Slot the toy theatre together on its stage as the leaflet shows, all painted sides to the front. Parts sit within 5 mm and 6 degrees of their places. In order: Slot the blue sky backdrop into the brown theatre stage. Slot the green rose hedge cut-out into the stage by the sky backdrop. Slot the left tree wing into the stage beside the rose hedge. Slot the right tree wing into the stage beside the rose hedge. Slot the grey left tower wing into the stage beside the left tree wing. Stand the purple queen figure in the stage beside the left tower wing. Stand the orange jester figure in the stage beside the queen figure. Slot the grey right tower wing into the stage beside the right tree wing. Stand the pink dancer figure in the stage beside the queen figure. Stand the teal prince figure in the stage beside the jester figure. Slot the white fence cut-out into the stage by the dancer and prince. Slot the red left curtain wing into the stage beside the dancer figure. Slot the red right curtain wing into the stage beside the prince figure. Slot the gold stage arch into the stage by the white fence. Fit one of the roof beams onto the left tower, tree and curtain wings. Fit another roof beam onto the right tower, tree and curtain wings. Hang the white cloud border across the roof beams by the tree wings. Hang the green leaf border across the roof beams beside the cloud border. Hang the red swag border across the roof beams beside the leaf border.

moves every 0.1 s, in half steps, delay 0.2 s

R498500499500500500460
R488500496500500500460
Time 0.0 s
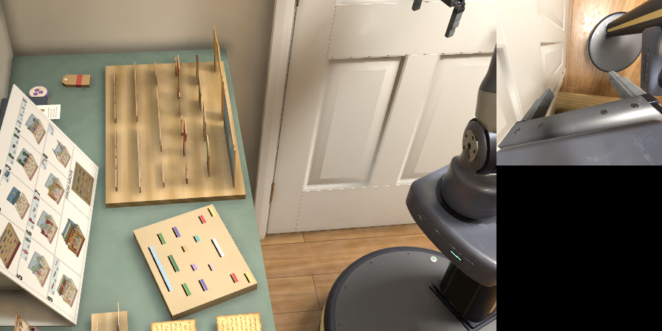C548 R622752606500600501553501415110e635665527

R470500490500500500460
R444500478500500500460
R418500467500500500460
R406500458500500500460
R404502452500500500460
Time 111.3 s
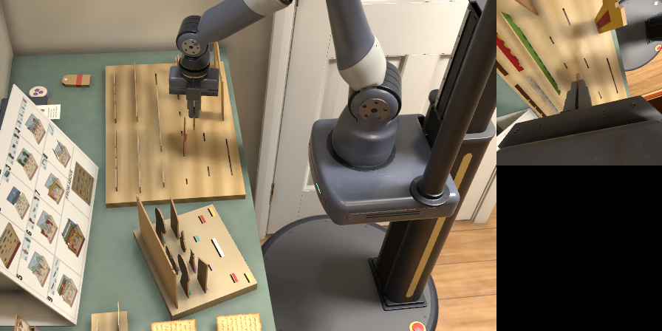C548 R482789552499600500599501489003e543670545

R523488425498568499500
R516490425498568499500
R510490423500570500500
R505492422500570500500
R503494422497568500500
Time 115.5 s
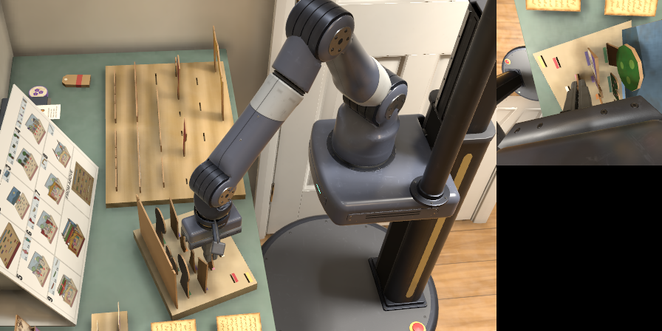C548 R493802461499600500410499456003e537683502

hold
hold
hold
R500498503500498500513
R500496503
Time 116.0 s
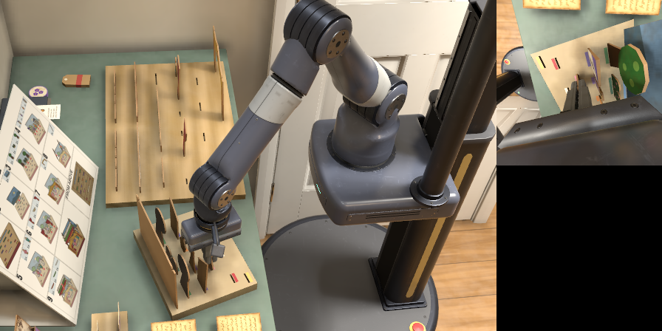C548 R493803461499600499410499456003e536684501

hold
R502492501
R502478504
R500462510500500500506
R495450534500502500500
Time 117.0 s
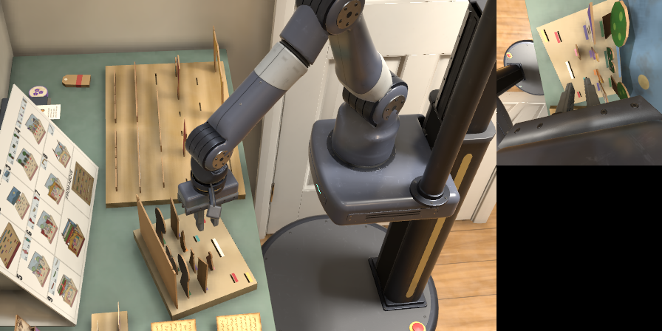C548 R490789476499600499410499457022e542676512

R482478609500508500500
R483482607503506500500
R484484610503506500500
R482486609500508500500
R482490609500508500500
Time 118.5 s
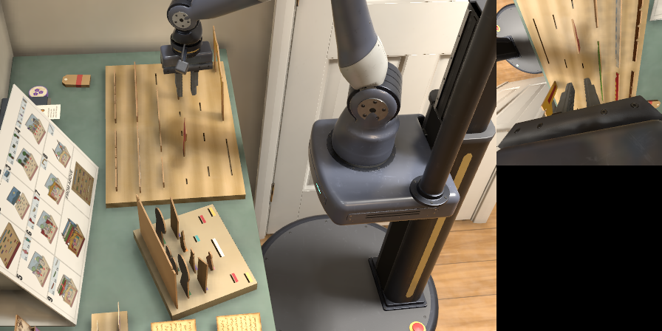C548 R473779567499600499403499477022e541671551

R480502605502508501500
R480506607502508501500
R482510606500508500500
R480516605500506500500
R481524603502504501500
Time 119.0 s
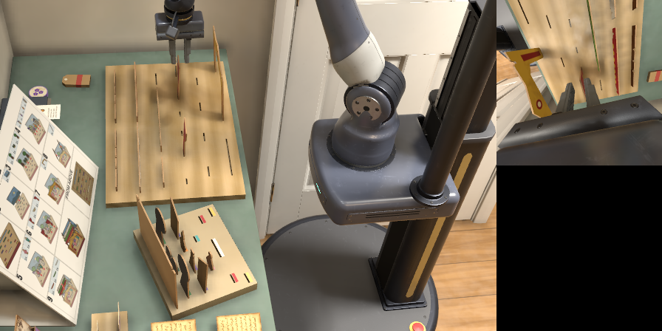C548 R468780597500600499401499484022e533679565

R484536585
R489546562
R495544531
R500534510
R501520498
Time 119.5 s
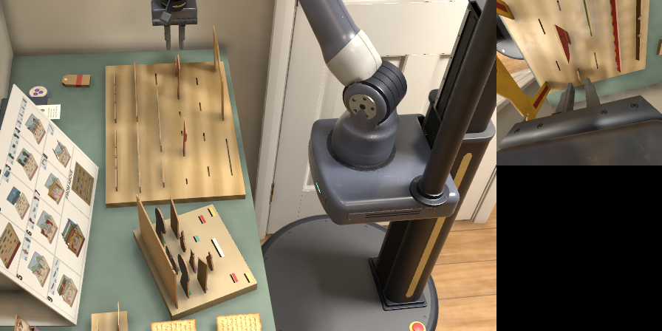C548 R463790617499600499401499486022e525689577

R501506498500502500500
hold
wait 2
R501498498
R501498496
R502498494
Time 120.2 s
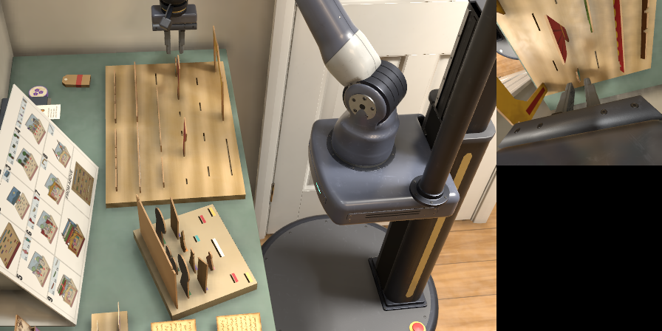C548 R463793617499600500401499486022e525690578

hold
hold
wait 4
R502510501
R503524502
R504538501
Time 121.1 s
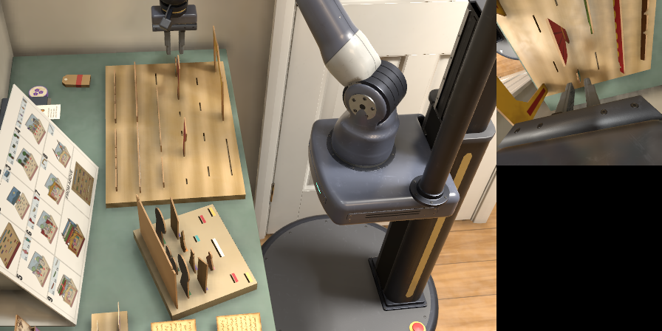C548 R463793616499600500401499486022e525690577

R503544500
R501536498502500501500
R501526498
R501512498
hold
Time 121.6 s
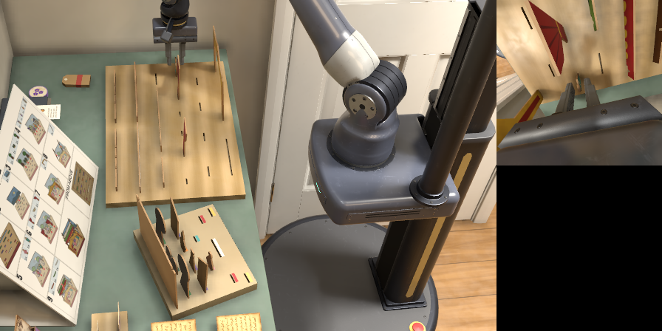C548 R464803617499600500401499486022e521694580

hold
R501498498500500500478
hold
hold
hold
hold
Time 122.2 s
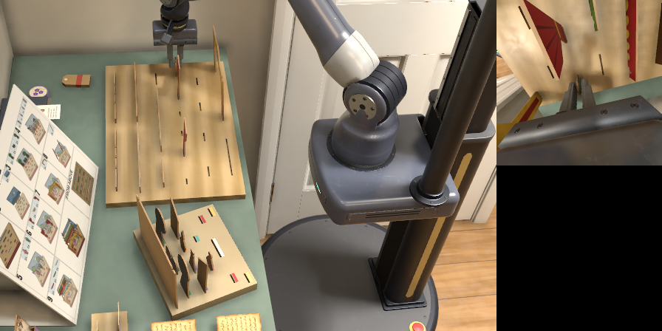C548 R464804617499600500401499486008e521695580

hold
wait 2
R500486500
R500470497
R492450487500498500500
R481438471500496500500
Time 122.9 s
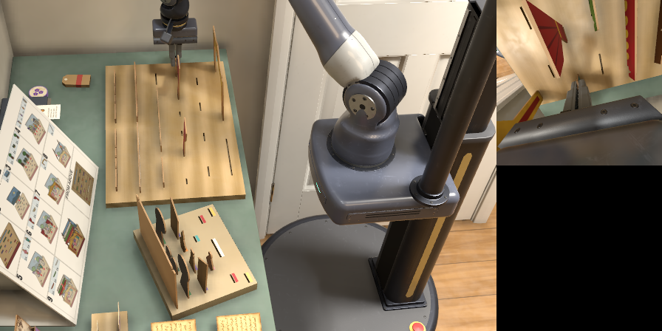C548 R464801616499600500401499486003e522693579

R469442447500482500500
R459452428500466500500
R459466418500450500500
R465476417500438500500
R472482417500434500500
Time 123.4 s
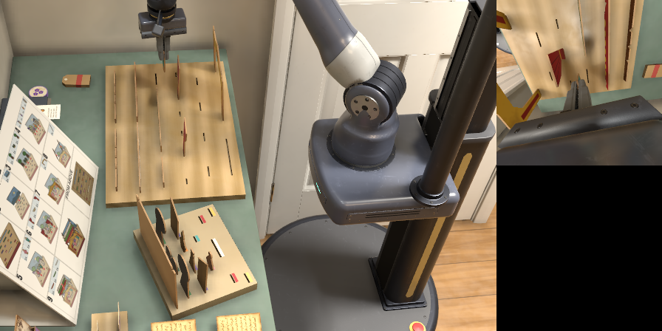C548 R455788601499600501407500463003e522688569

R476484415498432499500
R484488414498432499500
R491490414499434502500
R498492412499432502500
R505492412500432500500
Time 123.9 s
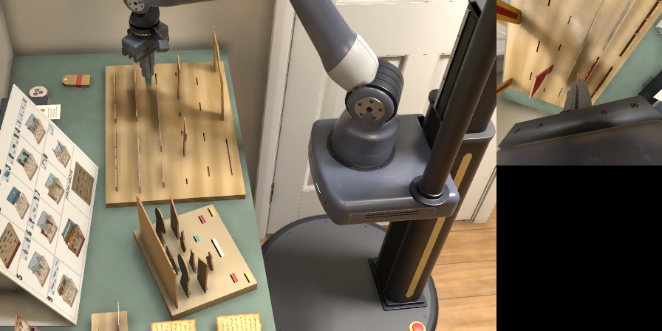C548 R449784578499600500448500415003e521685558

R513494415500434500500
R517494416500434500500
R522496417498434499500
R527498416498432499500
R532498417497432500500
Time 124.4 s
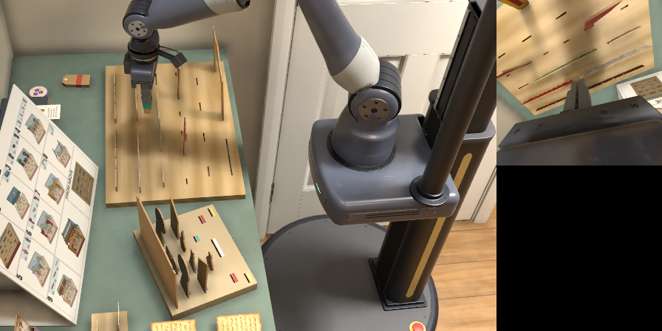C548 R453783554499600500509500400003e525680547

R535498419499432502500
R537498420500432500500
R538498421500434500500
R538500421498434499500
R540502422498432499500
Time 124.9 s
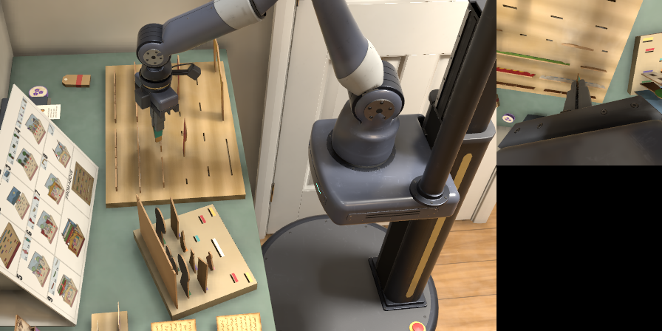C548 R461783534499600500563501422003e530677539

R540502422500432500500
R539502420500432500500
R538504421498434499500
R537506420498434499500
R535508422499434502500
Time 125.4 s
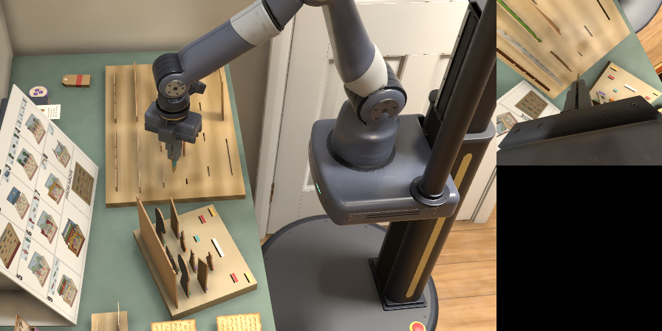C548 R473784510500600500598500481003e537674529

R535512419499432502500
R533518415498438499500
R530526413498450499500
R523536425500468500500
R516546445499486502500
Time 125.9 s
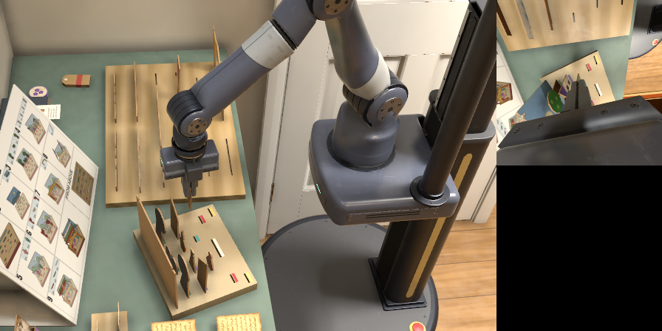C548 R482788486500600500592500539003e539675518

R509544472
R503534492
R502516501
R500504503
hold
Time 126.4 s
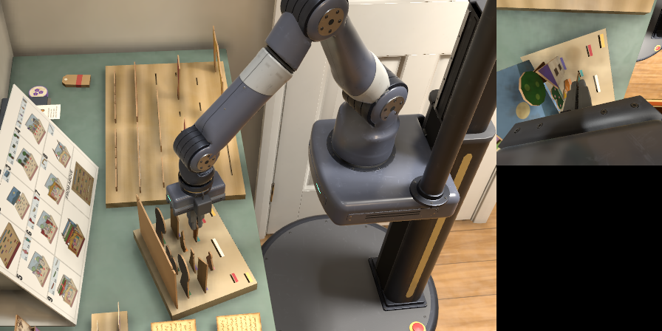C548 R484798478499600499590501544003e535679512

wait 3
R502498504
R501498506
hold
R500500503
hold
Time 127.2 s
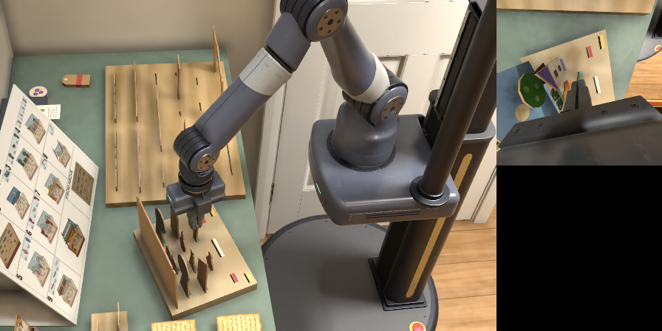C548 R484798479499600499590501544003e535680512

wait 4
R502500501500500500505
R500502503
R500506503
R502510501
R502514501
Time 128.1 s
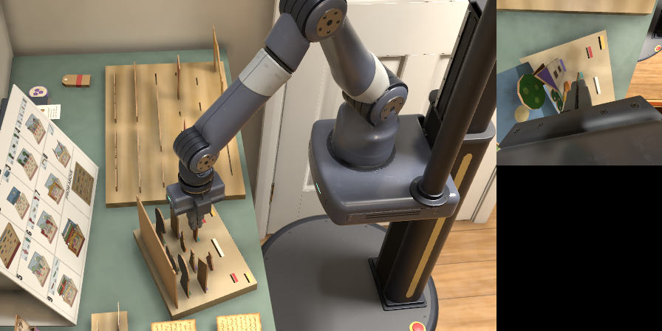C548 R484799479499600499590501544003e534680512

R502516501
R502514504
R500512503
R502506501
hold
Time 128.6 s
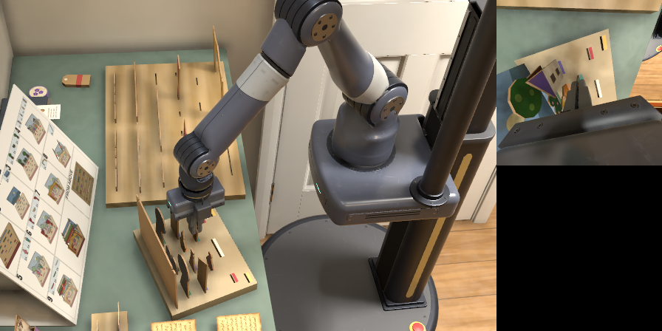C548 R484803479499600499590501544003e532682511

hold
hold
R500498503500500500513
R500496503
hold
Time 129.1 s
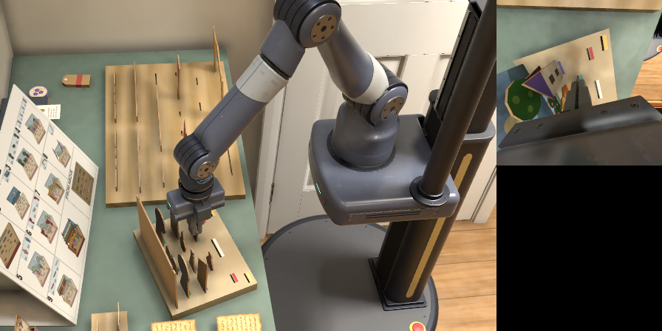C548 R484803479499600499590501544003e532682511

R502494501
R502482504
R501466508500500500506
R499448524
R497436545500502500500
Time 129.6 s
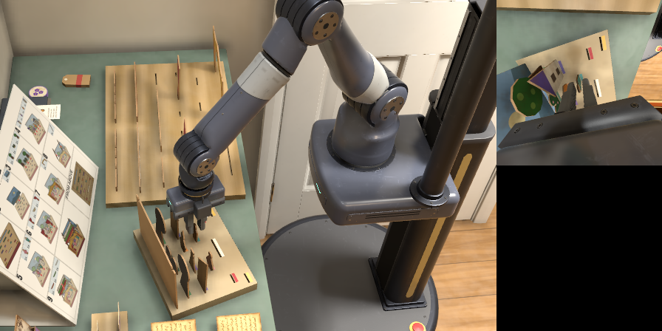C548 R484800480499600499590501544022e534680512

R492444568500508500500
R483460587500516500500
R473478594501522498500
R464492593501524498500
R455502588500524500500
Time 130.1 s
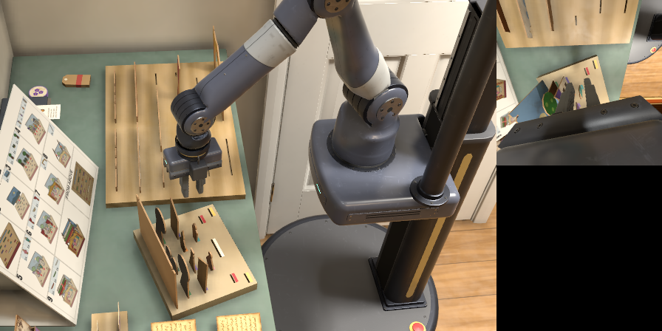C548 R480787499499600499594501534022e539673524

R449508586502524501500
R448520581502520501500
R452534572502514501500
R464546553502508501500
R476552532
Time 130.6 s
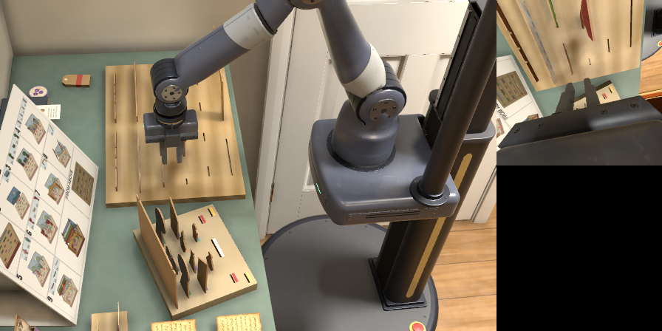C548 R466792521499600500599501515022e529678532

R489546514
R498534506500500500500
R502516501
R503504500
hold
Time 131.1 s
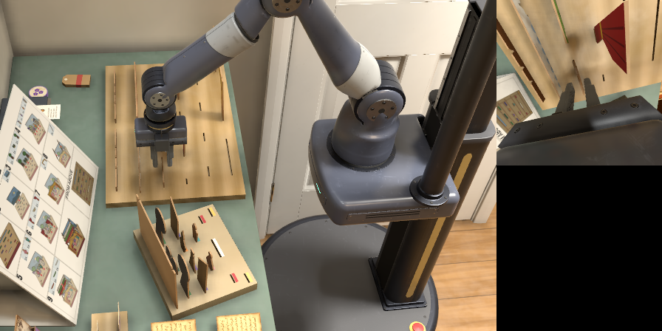C548 R463802525500600500599500514022e522683533

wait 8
R503500500
hold
hold
hold
R501514498
R500530497
R501536498
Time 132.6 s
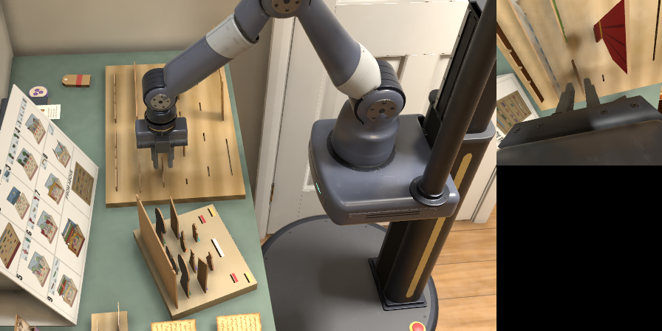C548 R463803525499600500599501514022e521684533

R503532500
R502518501
hold
hold
R502498501500500500478
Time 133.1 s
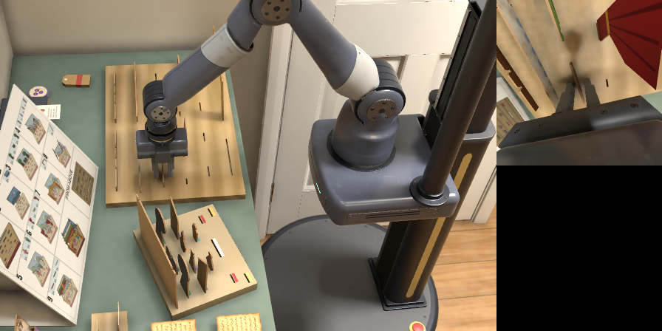C548 R463810524500600500599500514022e517687532

hold
hold
hold
hold
hold
